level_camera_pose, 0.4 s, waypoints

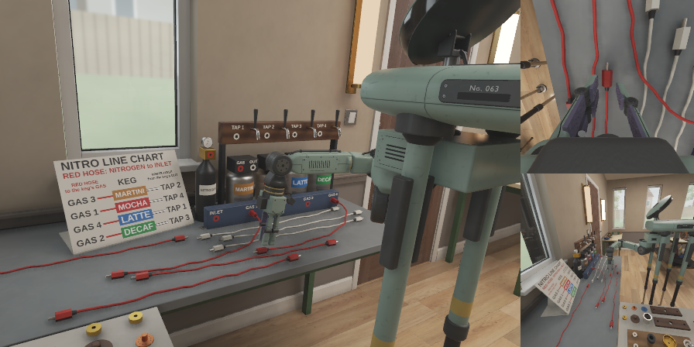R 40 476 1008, -12 99 -7, -48 0 88, 29. Base. Camera 1271, 1 25 97, 100 -5 0
R510619502488599493452500588029 B500500500

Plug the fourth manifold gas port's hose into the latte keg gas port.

R510628502488599493453500588029
